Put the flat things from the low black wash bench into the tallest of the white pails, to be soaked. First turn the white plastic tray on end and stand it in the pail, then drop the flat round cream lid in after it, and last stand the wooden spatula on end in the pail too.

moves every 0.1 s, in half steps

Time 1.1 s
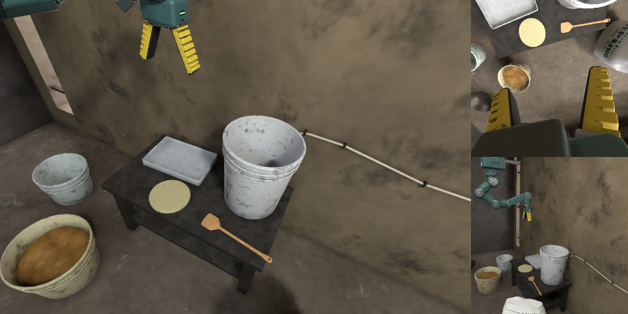C544 R469558380500600500590500457092e412523337

hold
B505500500
B517500500
B530500500
B533500500
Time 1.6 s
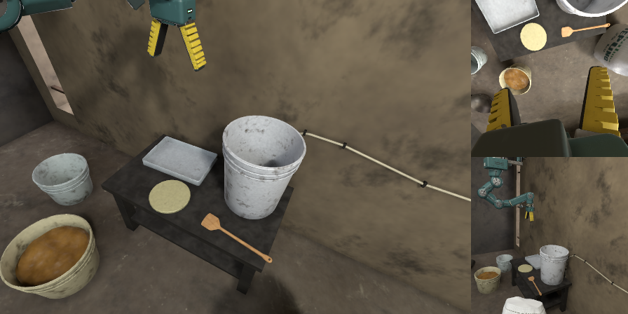C544 R472558388500600500590500457092e414523343

B523500499
hold
hold
hold
hold
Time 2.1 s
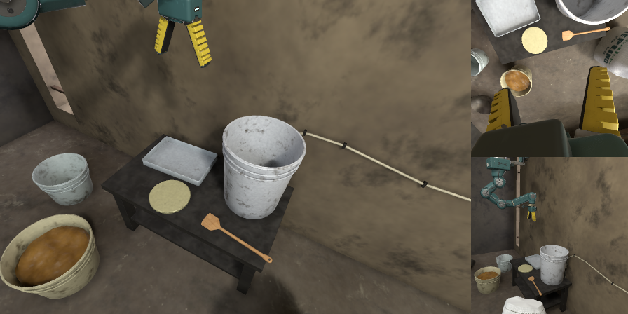C544 R474558391500600500590500457092e417523348

hold
hold
R505518519500500500495
R513538542503498499484
R521560568504496498500
R525576584505496499485
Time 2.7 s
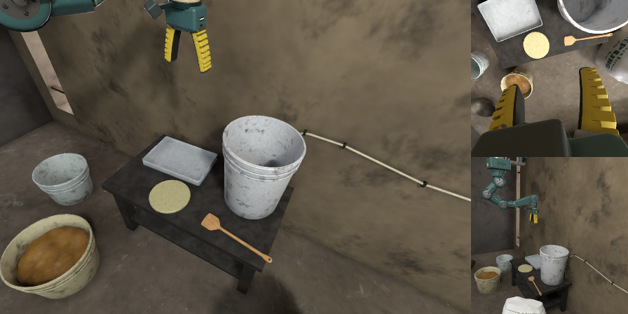C544 R477566399500600501591500458076e420525352

R528582595506496497500
R530584596507496495483
R528584595507496495500
R528584595506496497484
R528584595507496495500
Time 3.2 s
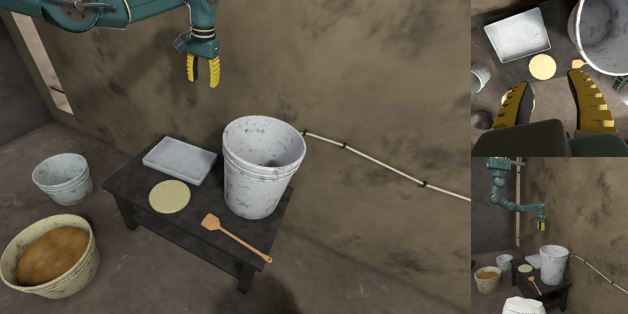C544 R484589424502600505592500462047e430528369

R528580592507498495490
R521566575506498497500
R517546554506498497500
R510524527
R502508508
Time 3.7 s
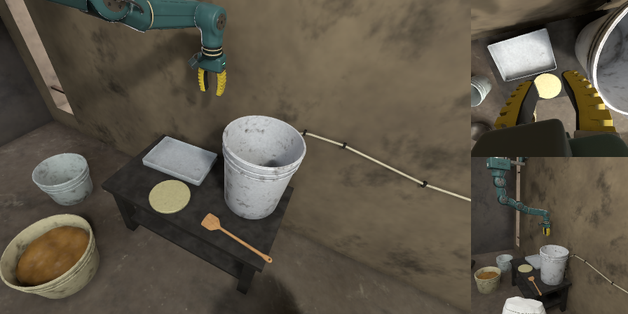C544 R489604441503600509593500464038e437527383

hold
hold
hold
R502504501e499508497
R500512500e499516497
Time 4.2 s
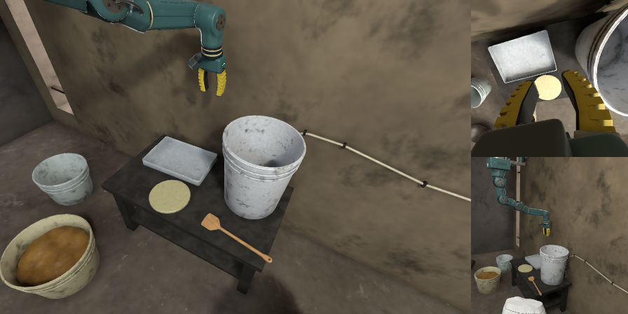C544 R489604442504599510593500464038e437528383

R500518500e499522497
R500524500e500526500
R500532500e500534500
R500540500e498542499
R500548500e498550499
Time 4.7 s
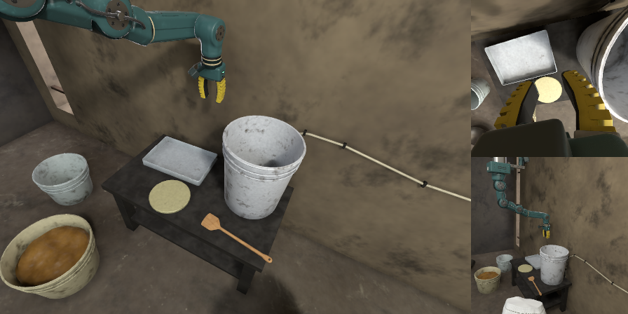C544 R489612442504599510593500464038e437536383

R500552500e500550500
R500558500e502548501
R500556500e502548501
R500548500e500548500
R500546500e498546499
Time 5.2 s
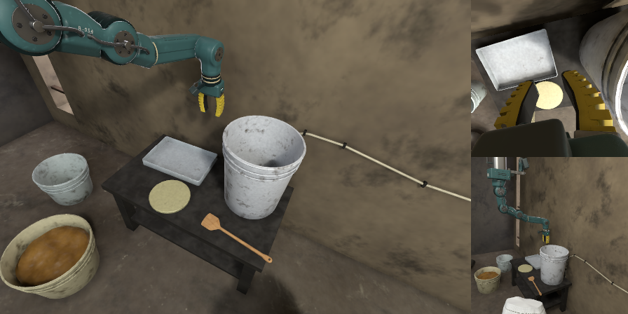C544 R489627442504599509593500464038e437550383

R500546500e500544500
R500544500e500544500
R500544500e500544500
R500542500e498544499
R500542500e500544500
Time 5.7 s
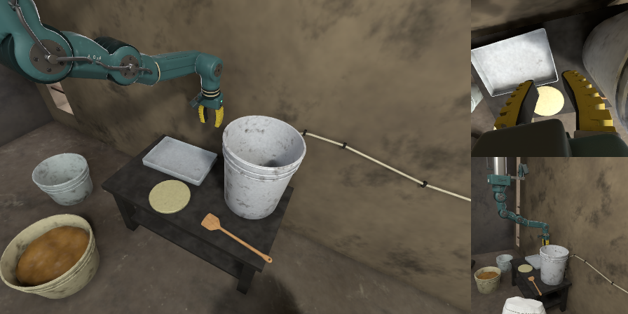C544 R489639441504599509593500464038e437562383

R500540500e500544500
R500544500e500542500
R500542500e500542500
R500544500e500542500
R500540500e500542500
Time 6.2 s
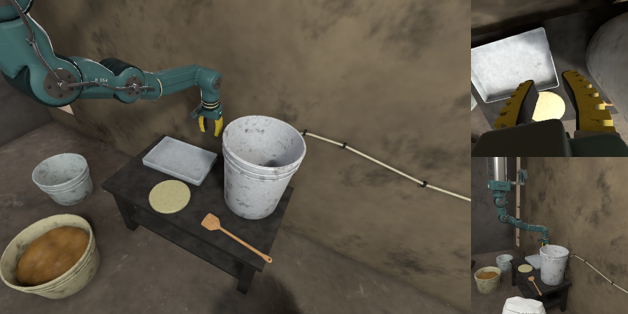C544 R489651442504599510593500464038e437573383

R500540500e500542500
R500540500e500542500
R500540500e500540500
R500540500e500540500
R500542500e500540500
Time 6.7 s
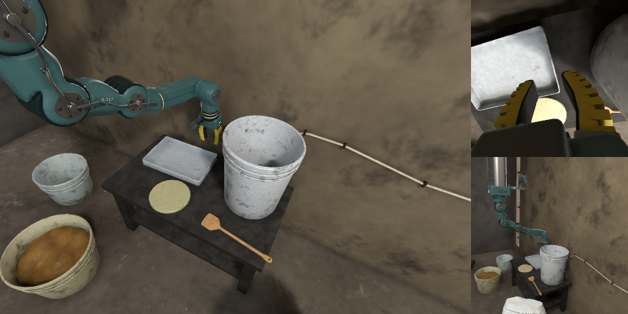C544 R489662442504599509593500464038e437584383

R500538500e500540500
R500536500e500540500
R500540500e500540500
R500540500e500540500
R500538500e500540500
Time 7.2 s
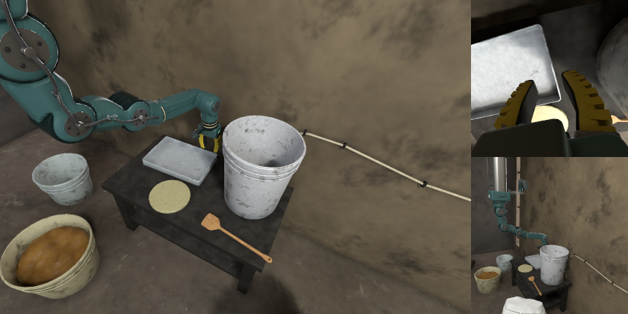C544 R489672441504599509593500464038e437595383

R502540501e500540500
R500542500e500540500
R500540500e500540500
R500536500e499538497
R500530500e499536497
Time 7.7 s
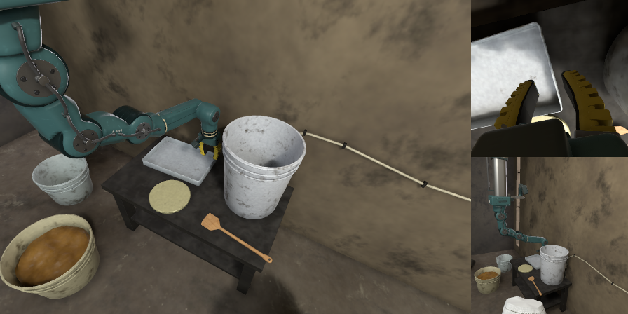C544 R489683442504599510593500464038e437606383

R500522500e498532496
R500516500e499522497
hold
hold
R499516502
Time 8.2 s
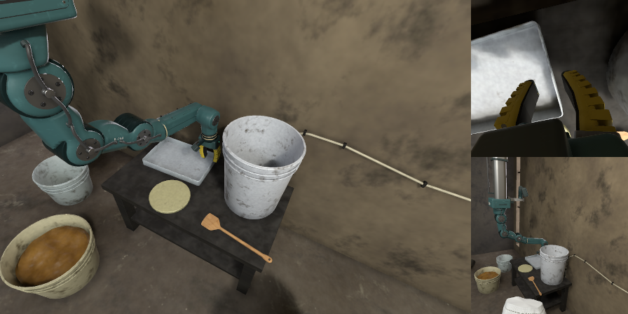C544 R489686442504599510593500464038e437611383

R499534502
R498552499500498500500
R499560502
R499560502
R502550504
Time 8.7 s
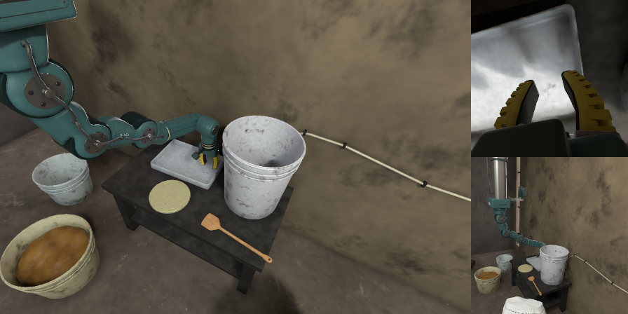C544 R489699442503600509593500464038e439611387

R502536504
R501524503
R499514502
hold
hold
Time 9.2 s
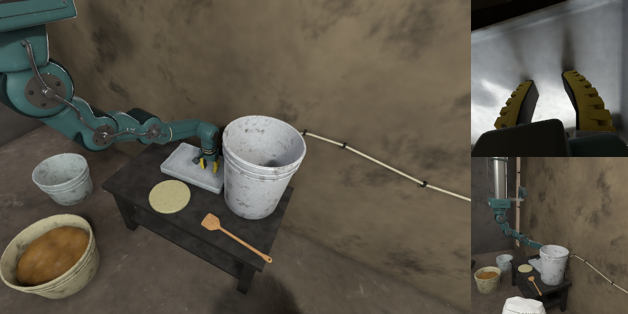C544 R489706443504599509593500464038e441611390

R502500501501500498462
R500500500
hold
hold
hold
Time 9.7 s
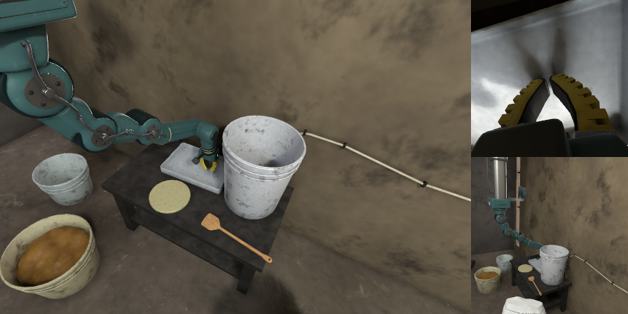C544 R489705443504599510593500464000e441611390

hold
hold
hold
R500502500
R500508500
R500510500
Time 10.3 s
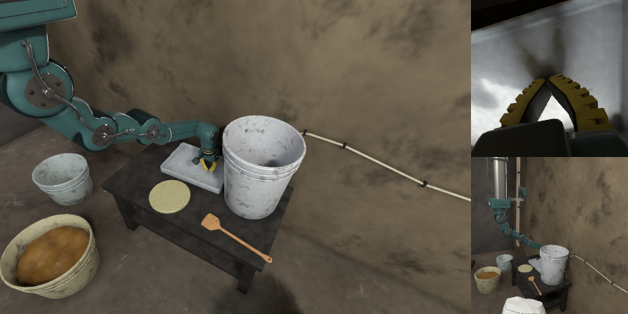C544 R489706442504599510593500464000e441611390

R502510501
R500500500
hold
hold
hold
